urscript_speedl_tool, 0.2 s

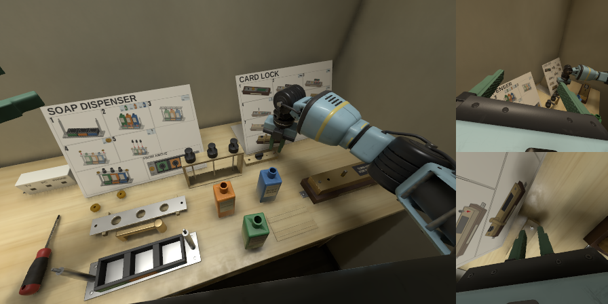R 183 495 468, 1 100 0, 88 -1 -48, 23. L -328 130 253, 55 7 83, 82 14 -55, 110. Base. Head -7 48. Camera 551, 0 74 67, 100 0 0

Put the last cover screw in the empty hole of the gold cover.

speedl(in_tool([0.006, 0.001, 0.049, 0.02, -0.01, 0.00]), a=5) # right
rq_move(201) # right
speedl(in_tool([0.000, 0.000, 0.000, 0.00, 0.00, 0.00]), a=5) # left
rq_move(0) # left
set_base([0.000, 0.000, 0.00])
set_head([0.00, 0.00])
